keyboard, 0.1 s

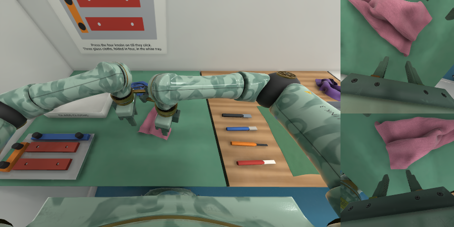R -13 414 221, -1 100 0, 25 1 97, 47. L -154 408 262, 0 100 0, 8 0 -100, 46. Base. Head 0 55. Camera 1291, 0 82 57, 100 0 0

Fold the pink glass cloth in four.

R> a1 f4 e1
